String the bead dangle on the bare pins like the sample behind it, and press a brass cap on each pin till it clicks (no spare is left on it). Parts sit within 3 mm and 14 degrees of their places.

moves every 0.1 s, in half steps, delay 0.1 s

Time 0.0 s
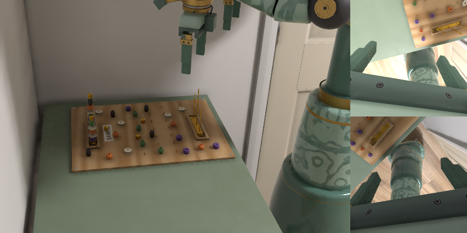C530 R542607576499600500532501595110e614562584 L513610509500600501531499595110e576562472

hold
R508500494
R519498487
R540498470
R561500453e555506487
R575500444e565504487
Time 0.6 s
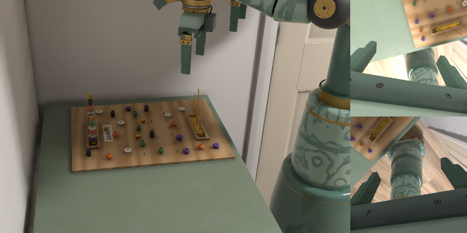C530 R550607570499600500532501595110e622563582 L513610509500600501531499595110e576562472

R577500444e567502484
R565500451
R544500466
R523500481
R508500494
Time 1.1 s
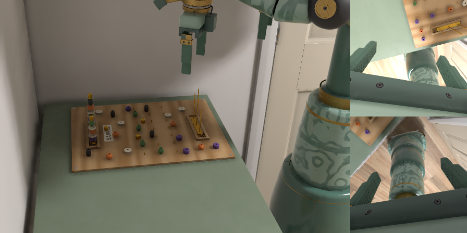C530 R565607559499600500532500595110e635563578 L513610509500600501531499595110e576562472

hold
hold
hold
Re495500514
Re490502532
Re488504539
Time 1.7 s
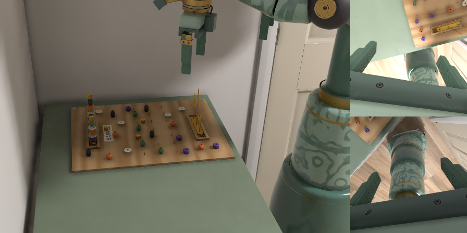C530 R565607559499600500532501595110e634563581 L513610509500600501531499595110e576562472

hold
hold
hold
hold
B499498493
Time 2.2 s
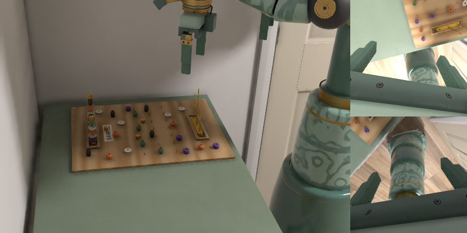C530 R565607559499600500532501595110e633563584 L513610509500600501531500595110e576562472

B496494478
L502498502 B493490460
B491487447
B489484438
B489483436
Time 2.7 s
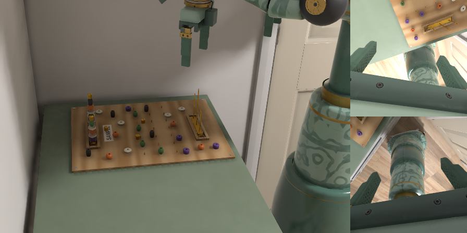C530 R574607569499600500544500590110e647563584 L516610526500600501543499590110e573562482

B489485440
B491488451
B494491466
B498496484
hold
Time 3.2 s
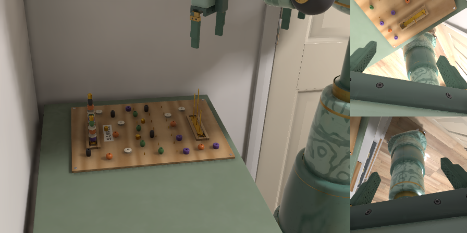C530 R589607580499600500559501581110e661563583 L525610548500600500559500581110e572562494

hold
hold
hold
hold
hold
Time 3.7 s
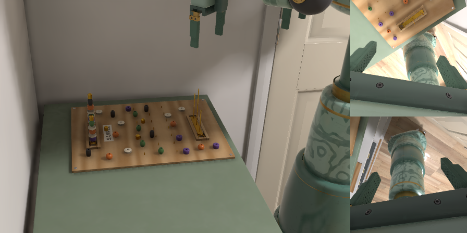C530 R588607580499600500559501581110e661563583 L524610548500600501559499581110e572562494

hold
hold
E505495
E522475
E543450
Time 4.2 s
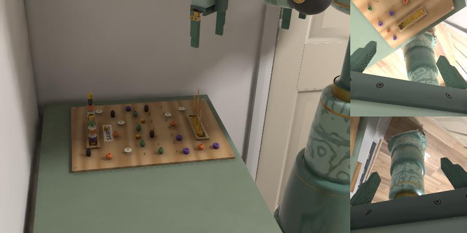C530 R588607580499600500559501581110e661563583 L524610548500600501559499581110e572562494

E557435
E552441
hold
hold
hold
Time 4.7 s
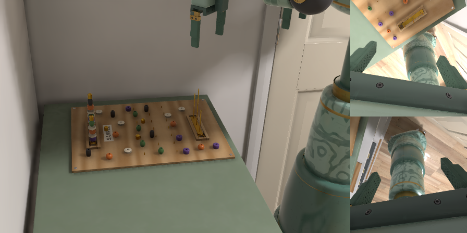C530 R588607580499600500559501581110e661563583 L524610548500600501559499581110e572562494

hold
hold
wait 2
L500498502
L500496512502500502500
L500490528506500504500e484496500
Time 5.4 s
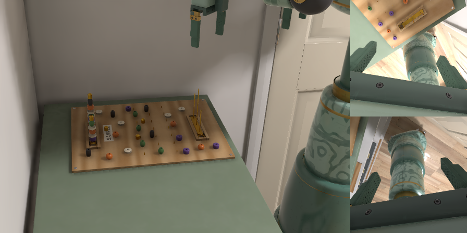C530 R588607580499600500559501581110e661563583 L524610549500600501559499581110e572562494

L500484548510500504500e468492500
L502480564512498504500e458490502
L508478576514496504500e450486504
L514478580516496504500e440480504
L522482572514496502500e434474500
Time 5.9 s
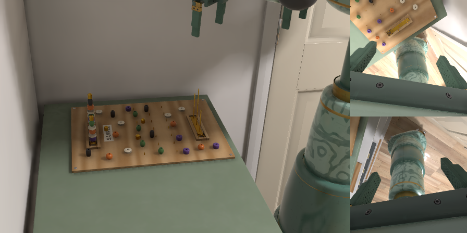C530 R588607580499600500559501581110e661563583 L525605564496599511557494582110e560558495

L530490560512494500500e430470498
L532502542508490496500e428464496
L530516520504486492500e428460494
L524526496498480492500e430456490
L516534474494476492500e434452488
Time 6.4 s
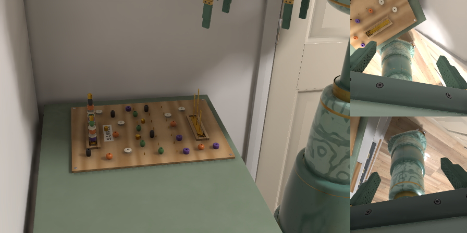C530 R588607580499600500559501581110e661563583 L533606576496599517549488586110e542549494

L504540456490474490500e438450484
L494540442488470492500e444452482
L486536434488470494500e452454482
L482532434488472494500e462458482
L480526440490474496500e470466486
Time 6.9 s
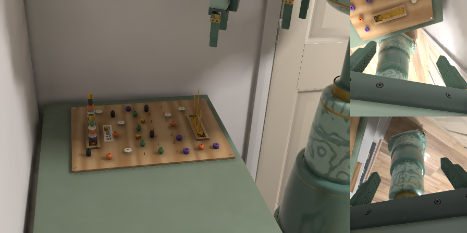C530 R588607580499600500559501581110e661563583 L532616562499600506525494597110e528536490

L482518452492478498500e478474488
L488512466494484498500e486482492
L494506482496492500500e494490498
hold
hold
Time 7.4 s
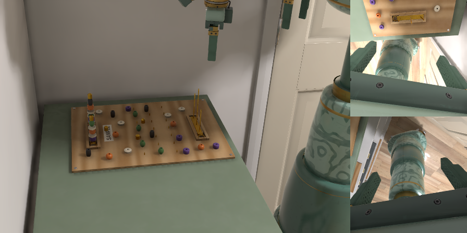C530 R588607580499600500559501581110e661563583 L529620553500600500510500600110e525532488

hold
hold
R500502500
R500506500e500508498 L502498500e496504498
R502510500e500514498 Le494508496
R502514500e500518498 L500498500e494510496
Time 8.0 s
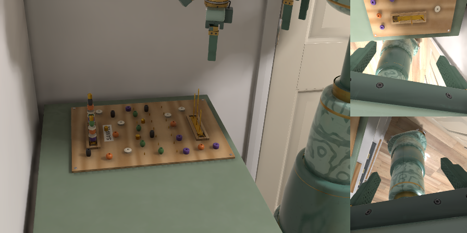C530 R588609580499600500559501581110e661565583 L529620553500600500510500599110e524533488

R500518500e500520500 Le492510496
R500522500e500522500 Le492512496
R500526500e500526500 Le492514494
R500528500e500530500 Le490516494
R500532500e500534500 Le490518494
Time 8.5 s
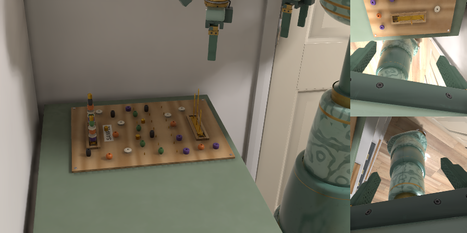C530 R588615580499600500559501581110e661571583 L529620553500600500510500600110e522536486

R500534500e500536498 Le488518494
R502536498e500538498 L500498500e488520494
R502538498e500540500 Le488522494
R500540500e500542500 Le488522494
R500542502e500542500 Le488522496
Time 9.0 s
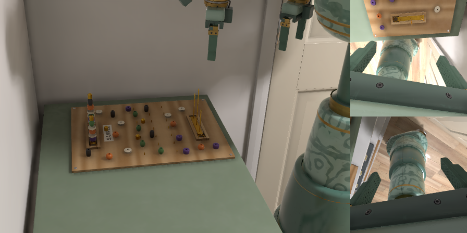C530 R588626580499600500559501581110e661582583 L529620553500600500510500599110e519542485

R500544500e500542500 Le488520496
R500544500e500542502 Le490522496
R500544500e500542502 Le490522496
R502546500e500542502 Le490520498
R502546500e502542504 Le488520498
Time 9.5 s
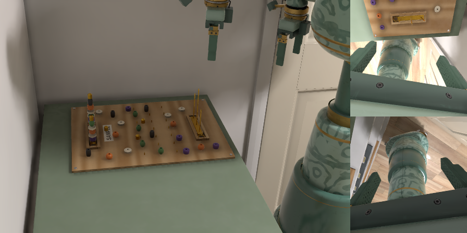C530 R588638580499600500559500581110e661593583 L529620553500600500510500599110e516548483

R500544500e500542502 Le490520498
R500542500e500542502 Le490520498
R500542500e500542500 Le490520500
R500540500e500542500 Le490520500
R500536500e500542498 Le490518500
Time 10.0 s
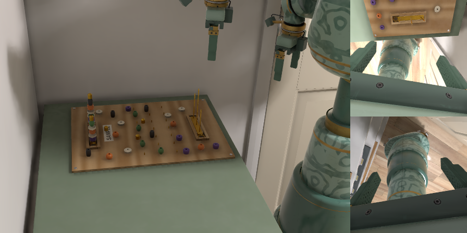C530 R588650580499600500559501581110e661604584 L529620553500600500510500599110e513553483

R502536500e500542496 Le490520500
R502532500e500542494 L500500502e490520502
R500528500e498536496 Le492516502
R500526500e498528500 L500500500e494512500
R500524498e500522502 Le496510500
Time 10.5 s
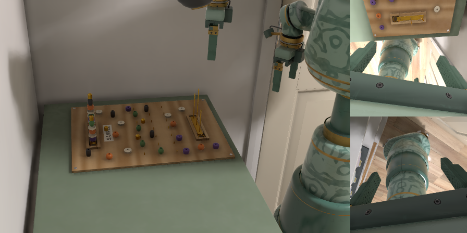C530 R588658580499600500559501581110e661614583 L529620553500600500510500599110e511558483

R500520500e500520500 Le496508500
R500516500e500516500 L502502500
R500512500e500512500
Re500508502
R502504500
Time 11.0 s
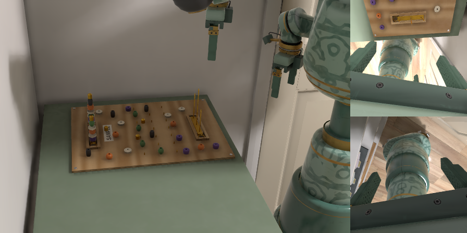C530 R588662580499600500559501581110e661618583 L529620553500600500510500599110e510559483

L500500500
hold
R500500500
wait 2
R500502500
R500504500
R502508500e500510498 Le498504500
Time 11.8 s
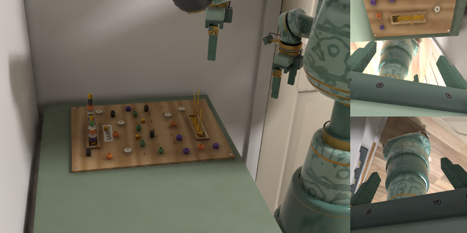C530 R588663580499600500559501581110e661618584 L529620553500600500510500599110e510559483

R502512500e500516496 L500498500e496506500
R500518500e500520498 Le496508500
R500520500e500520500 Le496506500
R500524500e500524500 Le494508500
R500526500e500528500 Le494510500
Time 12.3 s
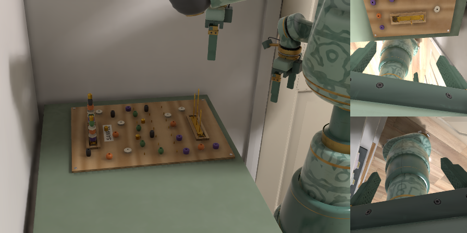C530 R588667580499600500559501581110e661624583 L529620553500600500510500599110e509561483

R500530500e500532500 L502498500e494512502
R502534500e500536500 Le492512502
R502536500e500538500 Le492514502
R500538500e500540500 Le492514502
R500540500e498540502 Le492514502
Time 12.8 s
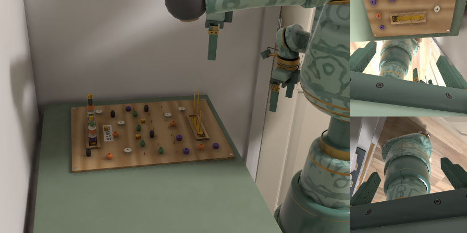C530 R589676580499600500559500581110e661633583 L529620553500600500510500599110e507565484

R500542500e500540502 Le492514502
R500544500e500540504 Le492514502
R500544498e500540504 Le492512502
R500544500e500542504 Le492512502
R500544500e500542504 Le492514502
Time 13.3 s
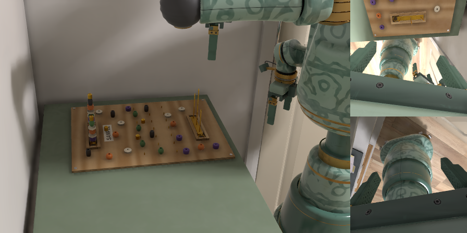C530 R588688580499600500559500581110e661644584 L529620553500600500510500599110e505569484

R502546500e500542504 Le494514504
R502544500e500540504 Le494512504
R502542498e500540502 Le494514504
R500540498e498540502 Le494514504
R500540500e498540502 Le494512502
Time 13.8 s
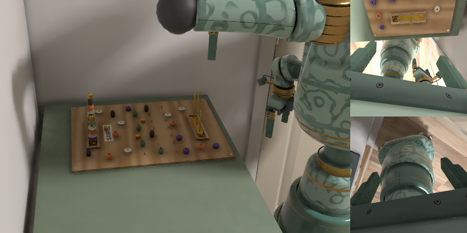C530 R589700580499600500559501581110e661655585 L529620553499600500510500599110e503572485

R500540500e498540502 Le494512502
R500538500e498540502 Le494514504
R500534500e498540500 Le496514504
R500530500e498540496 L500500502500500498500e496514504
R502528500e500536496 Le496512504
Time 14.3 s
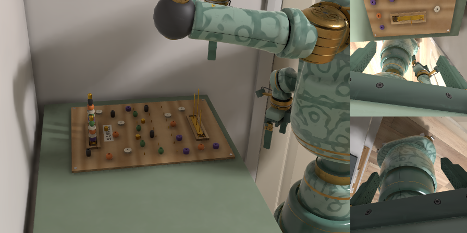C530 R588710580499600500559501581110e661666585 L529620553500600500510500599110e502576486

R502526500e500528500 Le498510502
R500522500e498522502 Le498508502
R500516500e498516502
R500514500e500512502 L502502500
R500510500e500510502
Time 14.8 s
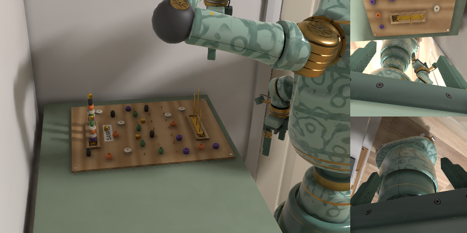C530 R588716580499600500559501581110e661672585 L529620553500600500510500599110e501578487

R500506500
hold
hold
hold
hold
Le504486494
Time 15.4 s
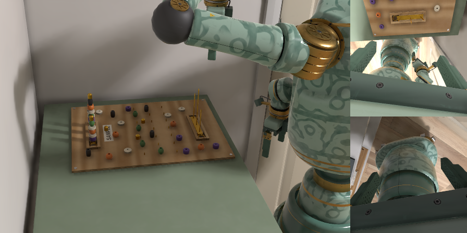C530 R588717580499600500559501581110e661673586 L529620553500600500510500599110e501578487

Le508474492
hold
hold
hold
L484506498500498502500
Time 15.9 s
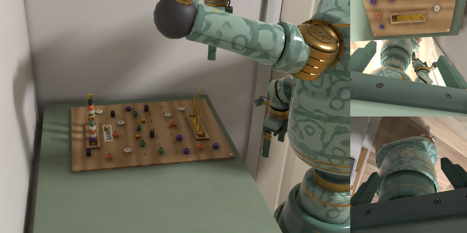C530 R588717580499600500559501581110e661673585 L529620553500600500510500599110e502575486

L466510496500494506500
L440520492500488512500
L418526490500482520500
L408530488498478524500
L406530488498476526500
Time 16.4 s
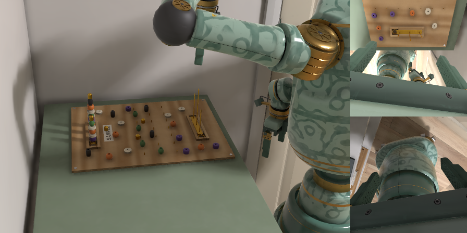C530 R588717580499600500559501581110e661673585 L514625551490599499500501600110e502578482

L404530488498476526500
L408528490500480524500
L430522492500486516500
L454514494500492510500
L478506498
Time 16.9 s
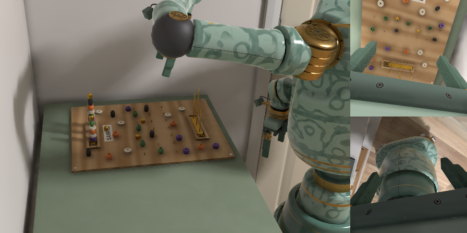C530 R588717580499600500559501581110e661673585 L492632549473596495482500598110e501583479

hold
hold
L502500500
hold
hold
L506510492500500498460
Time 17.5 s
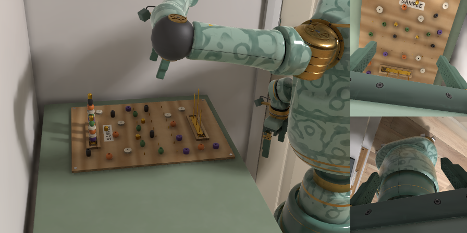C530 R588717580499600500559501581110e661673585 L491633549471596495482500598110e501584479

L514522482502500494460
L524542466504500486460
L534558454504500476460
L538566448506500470468
L538566448506500466500
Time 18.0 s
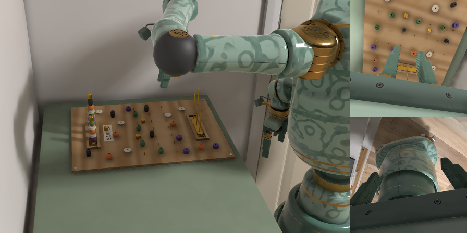C530 R588717580499600500559501581110e661673585 L497645539487599498481500598027e504591468

L536562450506500466500
L534560452506500466500
L536562452506500466500
L536562452506500466500
L536566450506500468500
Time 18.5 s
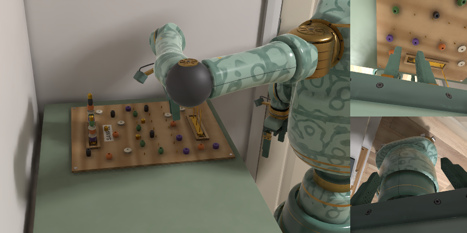C530 R588717580499600500559501581110e661673585 L507662526519598504482500598027e511599454

L534564450506500472500
L528550462504500482500
L518532478502500490500
L508514490
hold
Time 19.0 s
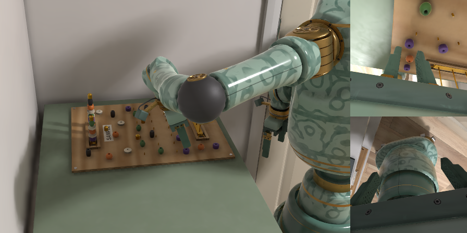C530 R588717580499600500559501581110e661673585 L513674518534594507481499598027e515602448

hold
hold
hold
L502516502
L502532504
L502534502
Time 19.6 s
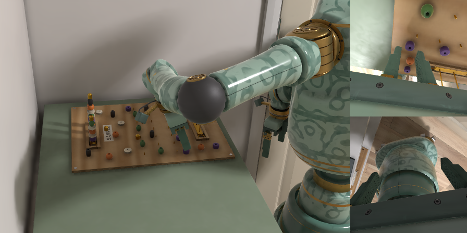C530 R588717580499600500559501581110e661673585 L513677518534594507482500598027e515603449

L500524500
L502512500
L502504500500500500500
hold
hold
L500498500500500500473
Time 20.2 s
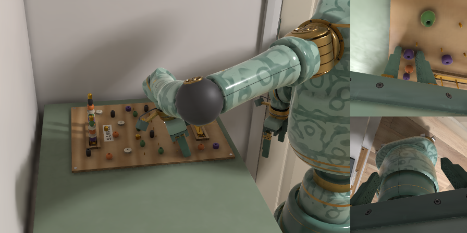C530 R588717580499600500559501581110e661673585 L513681518534594507481500598027e514604449

hold
hold
hold
L500492500
L502478502
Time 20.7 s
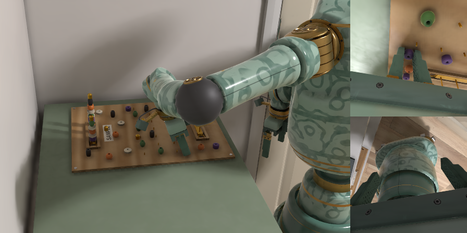C530 R588717580499600500559501581110e661673585 L513680518534594507481500598017e514604449

L510462514
L526446534
L530438556
L524438572
L520444580
